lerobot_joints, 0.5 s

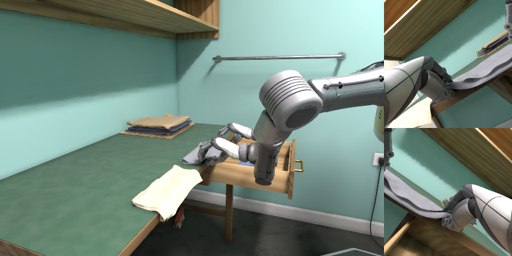R joints 70 25 -100 93 -22 -78 117, 704 74 820, 73 12 -67, 66 12 74, 10, tips 16 33 134, 25 59 136, 6 59 135, -11 59 131. L joints 71 65 -118 112 -31 -79 139, 675 288 820, 74 7 -67, -67 -7 -74, 12, tips 16 -33 134, 25 -61 135, 7 -62 135, -11 -60 132. Torso joints 610. Base. Camera 265 1093 1171, 48 -84 -25, -87 -50 -1
{"right_j1.pos": 69.7, "right_j2.pos": 25.0, "right_j3.pos": -99.9, "right_j4.pos": 93.2, "right_j5.pos": -21.6, "right_j6.pos": -78.4, "right_j7.pos": 117.4, "right_grip.pos": 9, "right_thumb_x.pos": 15.7, "right_thumb_y.pos": 33.0, "right_thumb_z.pos": 134.0, "right_index_x.pos": 24.8, "right_index_y.pos": 59.0, "right_index_z.pos": 135.9, "right_middle_x.pos": 6.1, "right_middle_y.pos": 59.0, "right_middle_z.pos": 135.5, "right_ring_x.pos": -11.3, "right_ring_y.pos": 59.0, "right_ring_z.pos": 131.3, "left_j1.pos": 71.2, "left_j2.pos": 64.9, "left_j3.pos": -118.1, "left_j4.pos": 111.8, "left_j5.pos": -31.0, "left_j6.pos": -78.9, "left_j7.pos": 138.8, "left_grip.pos": 12, "left_thumb_x.pos": 15.7, "left_thumb_y.pos": -33.1, "left_thumb_z.pos": 133.9, "left_index_x.pos": 25.0, "left_index_y.pos": -60.6, "left_index_z.pos": 135.5, "left_middle_x.pos": 6.7, "left_middle_y.pos": -62.2, "left_middle_z.pos": 135.2, "left_ring_x.pos": -11.1, "left_ring_y.pos": -59.7, "left_ring_z.pos": 131.7, "t1.pos": 610.5, "forward.pos": 0.0, "left.pos": 0.0, "turn_left.pos": 0.0}

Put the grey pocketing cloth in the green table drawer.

{"right_j1.pos": 69.8, "right_j2.pos": 25.0, "right_j3.pos": -99.7, "right_j4.pos": 93.1, "right_j5.pos": -21.4, "right_j6.pos": -78.4, "right_j7.pos": 117.3, "right_grip.pos": 0, "right_thumb_x.pos": 17.0, "right_thumb_y.pos": 41.6, "right_thumb_z.pos": 134.6, "right_index_x.pos": 24.8, "right_index_y.pos": 51.2, "right_index_z.pos": 135.0, "right_middle_x.pos": 6.1, "right_middle_y.pos": 50.9, "right_middle_z.pos": 135.6, "right_ring_x.pos": -11.3, "right_ring_y.pos": 52.4, "right_ring_z.pos": 131.3, "left_j1.pos": 71.3, "left_j2.pos": 65.1, "left_j3.pos": -118.0, "left_j4.pos": 112.0, "left_j5.pos": -30.9, "left_j6.pos": -78.8, "left_j7.pos": 138.7, "left_grip.pos": 0, "left_thumb_x.pos": 17.2, "left_thumb_y.pos": -40.9, "left_thumb_z.pos": 134.1, "left_index_x.pos": 25.1, "left_index_y.pos": -51.8, "left_index_z.pos": 135.2, "left_middle_x.pos": 6.7, "left_middle_y.pos": -52.5, "left_middle_z.pos": 135.3, "left_ring_x.pos": -11.0, "left_ring_y.pos": -50.9, "left_ring_z.pos": 131.8, "t1.pos": 610.4, "forward.pos": -0.1, "left.pos": 0.0, "turn_left.pos": 0.0}
